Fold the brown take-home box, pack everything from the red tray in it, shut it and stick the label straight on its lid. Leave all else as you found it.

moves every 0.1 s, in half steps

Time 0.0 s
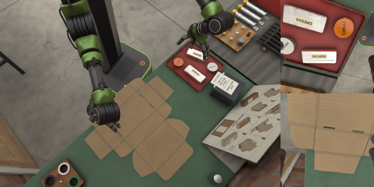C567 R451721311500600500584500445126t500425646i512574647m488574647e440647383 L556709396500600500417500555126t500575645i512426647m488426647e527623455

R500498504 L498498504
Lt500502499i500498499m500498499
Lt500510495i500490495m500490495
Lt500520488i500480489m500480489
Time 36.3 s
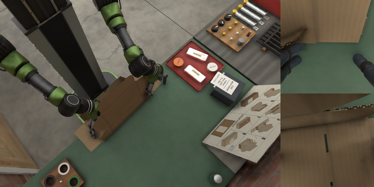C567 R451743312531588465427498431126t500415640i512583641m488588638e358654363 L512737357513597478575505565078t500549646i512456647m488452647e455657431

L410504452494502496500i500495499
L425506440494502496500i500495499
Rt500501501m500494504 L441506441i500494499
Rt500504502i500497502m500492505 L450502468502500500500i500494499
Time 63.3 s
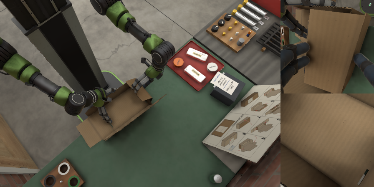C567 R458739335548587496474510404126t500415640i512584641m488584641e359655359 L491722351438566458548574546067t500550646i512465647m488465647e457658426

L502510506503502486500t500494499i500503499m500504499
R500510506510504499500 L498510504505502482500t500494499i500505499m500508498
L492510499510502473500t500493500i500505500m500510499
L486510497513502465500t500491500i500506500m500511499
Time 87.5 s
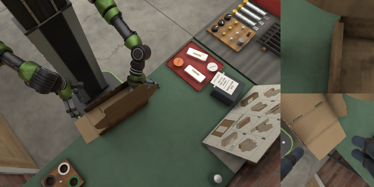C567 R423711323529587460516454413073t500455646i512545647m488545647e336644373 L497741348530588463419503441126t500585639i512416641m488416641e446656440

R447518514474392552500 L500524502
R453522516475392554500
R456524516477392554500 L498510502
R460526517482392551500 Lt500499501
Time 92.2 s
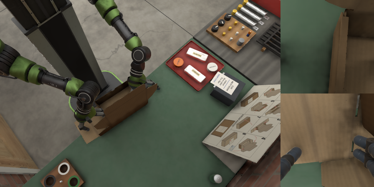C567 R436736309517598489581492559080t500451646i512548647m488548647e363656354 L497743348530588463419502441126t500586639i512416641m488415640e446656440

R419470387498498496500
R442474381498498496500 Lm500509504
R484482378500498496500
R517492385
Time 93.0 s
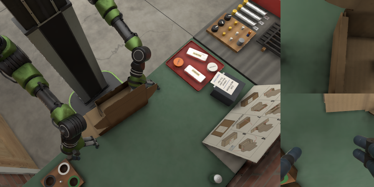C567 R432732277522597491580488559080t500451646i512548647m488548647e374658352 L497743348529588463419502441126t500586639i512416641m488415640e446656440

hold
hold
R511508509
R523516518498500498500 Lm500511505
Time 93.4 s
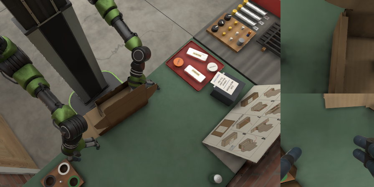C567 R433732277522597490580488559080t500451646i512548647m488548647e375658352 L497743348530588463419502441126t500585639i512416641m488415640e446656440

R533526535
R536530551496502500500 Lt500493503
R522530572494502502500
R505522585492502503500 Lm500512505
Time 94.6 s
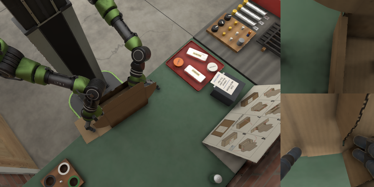C567 R446738311520596479581495558080t500451646i512548647m488547647e369657350 L497743348530588463419502441126t500585639i512416641m488416640e446656440

R523490538504498500500
R494474546506498500500
R472446542510498501500
R461426529510498499500 L500512502
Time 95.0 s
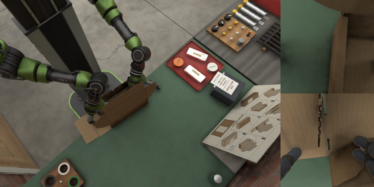C567 R448734318520596482581494559080t500451646i512548647m488548647e368657350 L497743348530588463419503441126t500585639i512416641m488416641e446656440

R461420509508498497500
R468430497506498497500 Lm500511505
R479454492
R490474495
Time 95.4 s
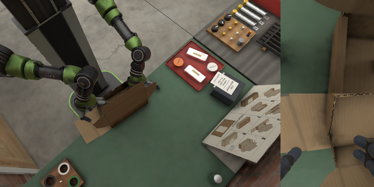C567 R442722319522597486580490559080t500451646i512548647m488548647e360656351 L497743348530588463419503441126t500585640i512416641m488416641e446656440

Lt500492504
hold
hold
hold
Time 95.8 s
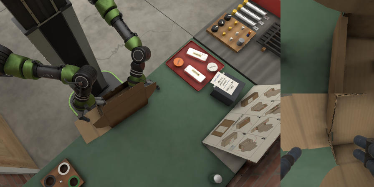C567 R441721319522597486580490559080t500451646i512548647m488548647e359656352 L497743348530588463419503441126t500585640i512416641m488416641e446656440

R498500498i500499500m500499500 Lm500511504
R489498493504500498500t500509500i500491500m500491500
R475496486512498495500t500511500i500488500m500488500
R452494476523496492500t500511500i500488500m500488500
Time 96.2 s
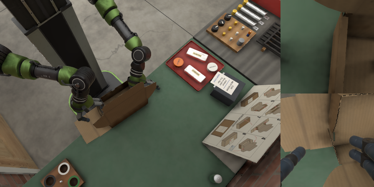C567 R439721318523597490579487559064t500459646i512540647m488539647e358655353 L497743348530588463419502441126t500585639i512416641m488416640e446656440

R431492466531494489500t500512500i500488500m500488500
R417500459539494485500t500512500i500488500m500488500 Lm500511505
R413512455544496482500t500512500i500488500m500488500
R417536455548498478500t500504499i500497500m500497500
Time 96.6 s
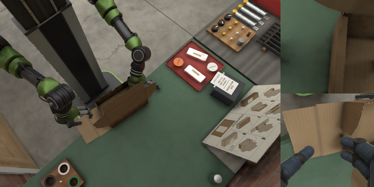C567 R426721311532594514576466556037t500472646i512526647m488526647e354653365 L497743348530588463419502441126t500585640i512416641m488416640e446656439

R423556456550498474500t500513496i500490498m500490498
R433572458548500472500t500504499i500498499m500498499
R441580463544502472500t500511497i500491498m500491498 Lm500511506
R460582475536502475500t500497502i500501501m500501501
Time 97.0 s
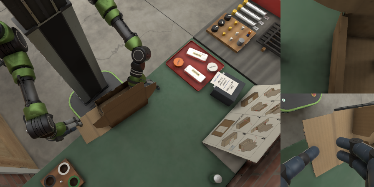C567 R415733305546580539568440542023t500481643i512521645m488520645e369655369 L497743348530588463419502441126t500585640i512416641m488416641e446656439

R481576490528502478500t500504500i500496500m500496500
R507560509517502485500t500495502i500503501m500503501
R526540520509502491500
R532520521m500503501
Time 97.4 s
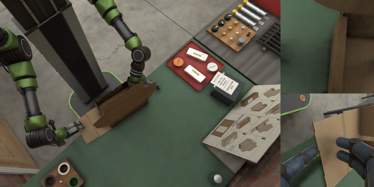C567 R416742307553570547562430535028t500477645i512522646m488522646e374657362 L497743348530588463419502441126t500585640i512416641m488416641e446656440

R527510518t500498501
R515504511t500499500 Lm500511505
hold
Lm500511504
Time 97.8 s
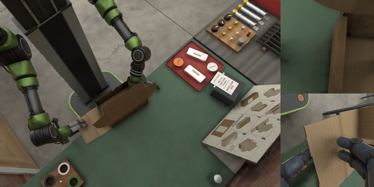C567 R419743308554570547562430535030t500476645i512523646m488523647e373657362 L497743348530588463419502441126t500585640i512416641m488416641e446656440

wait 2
R500494498t500505500i500496500m500495500
R498488498
R496478496i500496500m500495500 Lt500493503
R494470496500498500500t500505500i500496500m500495500
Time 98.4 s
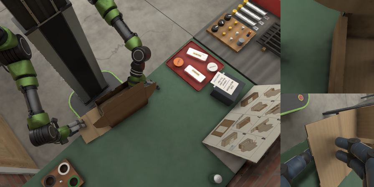C567 R419742308554570547562430535022t500480645i512519646m488519647e373656363 L497743348529588463419502441126t500585640i512416641m488416640e446656439

R495464494t500505500i500496500m500495500
R496460496500498502500i500496500m500495500
R502458500t500505500i500496500m500495500
R510458505498498504500t500505500i500496500m500495500 Lm500511505
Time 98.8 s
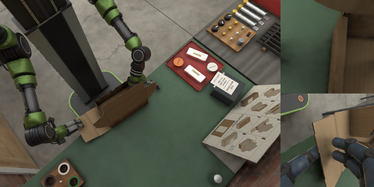C567 R418735307553571547562430535012t500485646i512515646m488513647e373656364 L497743348530588463419503441126t500585639i512416641m488416640e446656440

R513460507498498504500t500499500i500496500m500494500
R517460509496498506500t500498500i500496500m500494500
R519460512495500508500i500496501m500494500
R521460514493500509500i500496501 Lt500492504
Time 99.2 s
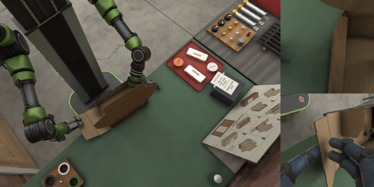C567 R420729309550574546564433538008t500484646i512511647m488507647e370656367 L497743348530588463419503441126t500585639i512416641m488416640e446656440

R525462516493500511500i500495500
R529462516491498511500t500502499i500499499 Lm500511506
R534462523487498515500t500506498i500497498m500496498
R542460528482496519500t500511496i500494497m500493497
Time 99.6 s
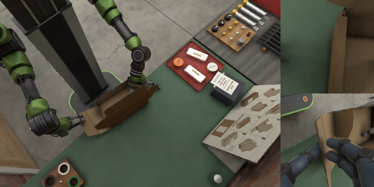C567 R424722311544579542568440542004t500485645i512507646m488504647e366655367 L497743348530588463419503441126t500585639i512416641m488416641e446656440

R551460534476496524500t500515494i500490496m500489495 Lt500493504
R555460539470496528500m500490495 Lm500511505
R553470538464498527500t500512495m500488494
R545484534458500525500i500493497 Lt500493504
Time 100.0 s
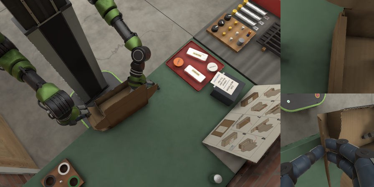C567 R432716317531591528575459552000t500489644i512503645m488503646e360655362 L497742348530588463419503441126t500585640i512416641m488416641e446656440

R534506527450502520500 Lm500511504
R524528522445502515500
R517550517443504511500
R511564513445506510500 Lt500493504
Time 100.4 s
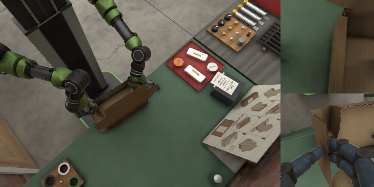C567 R436719321521598498579484559000t500489644i512504645m488504647e356655354 L497743348530588463419502441126t500585640i512416641m488416641e446656439

R509572511453506510500
R509570509463506509500t500509497i500492496m500485492
R508550505
R504524502494502500500 Lt500494503
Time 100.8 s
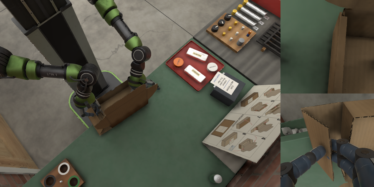C567 R437730321514596475582503558000t500489643i512504645m488506648e360656349 L497742348529588463419502441126t500584640i512416641m488416641e446656439

R500498496506498495500m500483490
R497482494515496493500 Lm500510504
R497480494513496493500 Lt500495502
R498486496508498495500
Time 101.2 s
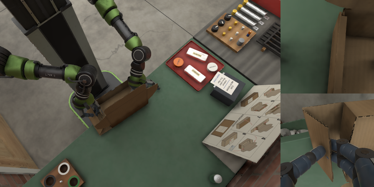C567 R436728321516596479581499559000t500490644i512504645m488505648e358655350 L497742348529588463419502441126t500584640i512416641m488417640e446656439

R500494498 Lm500510505
Lt500495502
hold
hold
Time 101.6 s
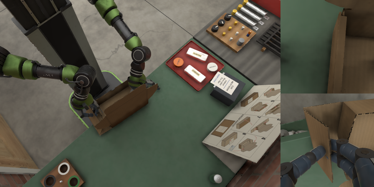C567 R436728321518597481581497559000t500490643i512504645m488505647e357655351 L497743348530588463419502441126t500584640i512416641m488416641e446656440

R498498498506498497500t500504499i500496498m500491496 Lm500509505
R495494494511498493500t500501500i500499500m500500501
R489490489519496490500t500498500i500501500m500502500 Lt500496502
R485486487523496488500t500497500i500502500m500502499 Lm500509504
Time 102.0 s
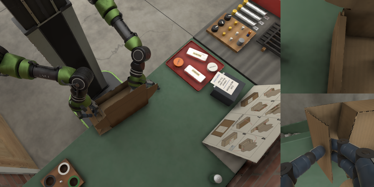C567 R435727320521597488580490560001t500488644i512505646m488507648e355655352 L497742348530588463419503441126t500584640i512416641m488417641e446656440

R481484484527494484500t500496500i500503499m500503499
R481484484530494482500t500491501i500511500m500511499
R477492482536494479500t500480501i500520501m500521499
R478502480542494473500t500475501i500525501m500525499
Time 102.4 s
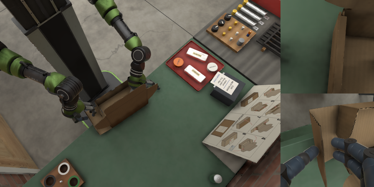C567 R432724318531595508575470559028t500474645i512518646m488520647e351653360 L497742348530588463419503441126t500585639i512416641m488417641e446656440

R478514478549496468500t500472501i500528501m500529500 Lm500508503
R480522478551498462500t500473501i500529501m500528500 Lt500497503
R486530479553500464500t500483500
R492534481551500466500t500494500
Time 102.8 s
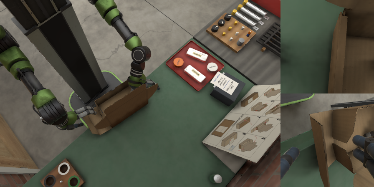C567 R429728315549580535566440545086t500446646i512549647m488549647e360653370 L497742348530588463419503441126t500585640i512416641m488417641e446656440

R497538486548502472500i500505499 Lt500496502
R505536492544502476500t500501500 Lm500507503
R516528501536504479500 Lt500496501
R529516512526504482500
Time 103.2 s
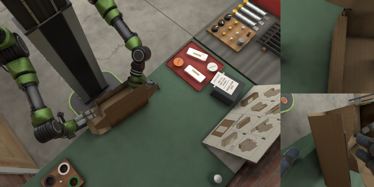C567 R430733314560561552556422527088t500447646i512552647m488551647e371656364 L497743348530588463419502441126t500585640i512416641m488417641e446656440

R538498523513502489500
R544482528504500496500 Lm500507504
R542462528
R538448525498500502500 Lt500497502
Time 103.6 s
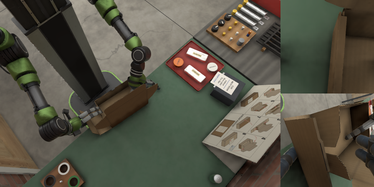C567 R437730319562557554554419524088t500447646i512552647m488551647e370656362 L497743348530588463419503441126t500585639i512416641m488416641e446656440

R536442523500500500500
R536446525
R538456525
R536464523500500500500
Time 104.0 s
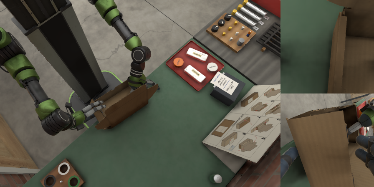C567 R443721323562558554554419525089t500446646i512552647m488551647e367656363 L497742348530588463419503441126t500585640i512416641m488417641e446656440

R527476516t500502500
R517486511 Lm500506503
hold
R504498502500500500500t500502500
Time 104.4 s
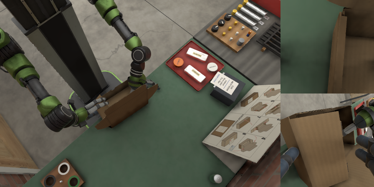C567 R446719325561558554554420525088t500446645i512552647m488551647e365656363 L497742348530588463419503441126t500585640i512416641m488417641e446656440

hold
Rt500502500
hold
Lt500498501
R500502500t500501500i500491500m500492500
R500502500498500502500t500500501i500488500m500488500
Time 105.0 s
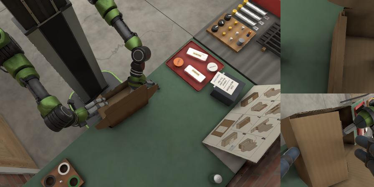C567 R446719325561558553554420525084t500447645i512548647m488548647e365656363 L497743348530588463419503441126t500585640i512416641m488417641e446656440

R498504500496500502500t500499500i500488500m500488500 Lm500505502
R498506502492500503500t500499500i500488500m500488500
R496510502492498503500i500488500m500488500
R494510503490498505500t500503500i500499500m500499500
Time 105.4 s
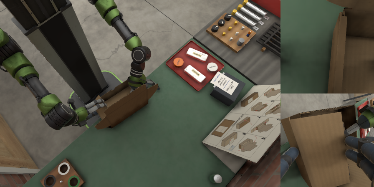C567 R445720325560561551556422529071t500446646i512534647m488534647e364655363 L497743348530588463419503441126t500585640i512416641m488417641e446656440

R494510502490498505500t500507501i500501500m500500499
R494510502490500505500t500510500i500499499m500498499
R494510502490500505500
R494510503490500503500i500496500
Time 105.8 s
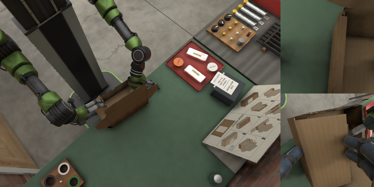C567 R444722325558566547558426534065t500453646i512533646m488536646e363655364 L497743348530588463419502441126t500585640i512416641m488416641e446656440

R496510504487500507500t500506500i500496500m500493500
R500512506483500511500t500507500i500495500m500491499
R505512506478498518500t500508500i500494500m500489499
R509514509470498524500t500509499i500494499m500488498 Lm500504503
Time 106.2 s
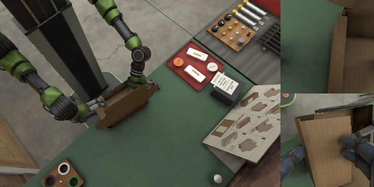C567 R443724326553575541562434541053t500459646i512528646m488529646e360655364 L497743348530588463419502441126t500585639i512416641m488416641e446656439

R515514509466500527500t500510499i500493499m500491499
R515514509461500529500t500509499i500492499m500493499
R511520507462502527500t500504500i500496500m500497500
R506528504462502525500t500503500i500496500m500496500
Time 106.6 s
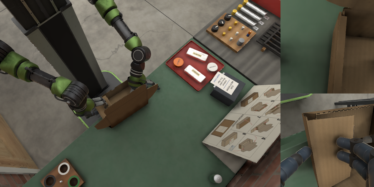C567 R445727327540589522572455553038t500467645i512522645m488522645e358655358 L497743348530588463419503441126t500585640i512416641m488416641e446656440

R498534502466502521500t500503500i500496500
R488538497473502516500m500497500 Lm500504502
R480540494477502512500t500502501i500508502m500509502
R478536494483502509500i500510502
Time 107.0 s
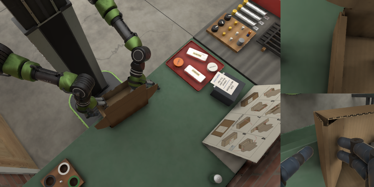C567 R443733326532595507576470558038t500470645i512525647m488524646e358655354 L497743348530588463419503441126t500585639i512416641m488416641e446656440

R484522497490502505500i500510501m500509501
Ri500506500m500506500 Lm500504501
Ri500502500
Ri500498500
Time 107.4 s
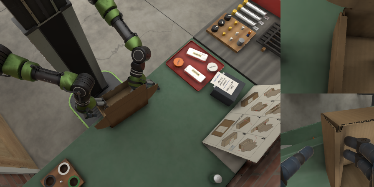C567 R441735326530595504576473559046t500470646i512533647m488532647e357655353 L497743348530588463419502441126t500585639i512416641m488416640e446656440

Ri500496500 L500500500500500500500
Ri500495500m500498500 Lt500498502
Ri500495499m500497500
Lm500503502
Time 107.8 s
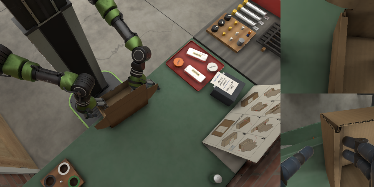C567 R442735326530595504576473559043t500470646i512530647m488530647e357655353 L497742348530588463419502441126t500585640i512416641m488417641e446656440

Ri500496499 Lt500498501
L500502500
R498500500 L500506502
R496502500498500500500i500496499 L498510504502500500500m500502501
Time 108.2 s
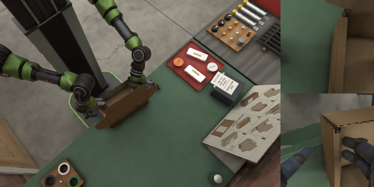C567 R442735326530595504576473559043t500470646i512530647m488529647e357655353 L497742348530588463419502441126t500585640i512416641m488417641e446656440

L498512504
R496502500498500502500 L498512504
Lt500498500m500502501
hold
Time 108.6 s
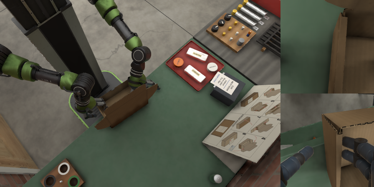C567 R441735326530595503577474559042t500470646i512529646m488529647e357655353 L497743348530588463419503441126t500585639i512416641m488417641e446656439

hold
Lm500502501
hold
Ri500497500 Lt500498502
hold
Lt500497502m500501501
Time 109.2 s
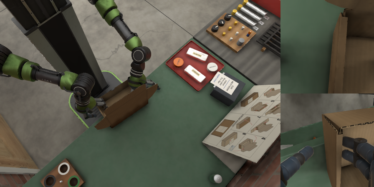C567 R441735326530595503577474559042t500470646i512529647m488529647e357655353 L497743348530588463419503441126t500585639i512416641m488417641e446656439

hold
hold
R502504504t500505500i500499500m500495500
R505508506498500502500
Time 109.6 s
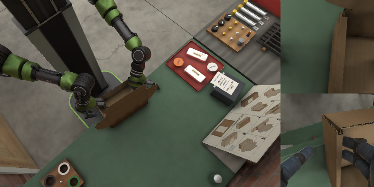C567 R441735326530595503577474559039t500472646i512528647m488527647e357655353 L497743348530588463419502441126t500585639i512416641m488416641e446656439

R511514509496500504500t500505500i500499500m500494500
R515516511494500503500t500505500i500500499m500500499
R513516509494500503500t500505500i500501500m500501500
R509516507494500503500t500505500i500501500
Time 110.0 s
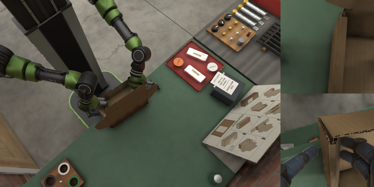C567 R443738327528596499577478560032t500478646i512528646m488526647e359656352 L497743348530588463419502441126t500585639i512416641m488416641e446656439

R504510502t500505500
R498506498t500505500
R494502496t500505500 Lm500503502
R494502496t500505500
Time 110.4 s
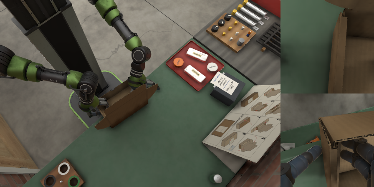C567 R443739327527596498577479560027t500484646i512529647m488527647e360656351 L497743348530588463419502441126t500585639i512416641m488416641e446656439

Rt500505500 Lt500497502
Rt500505500
Rt500505500 Lm500503501
R500500500502500498500t500505498i500496500m500495499
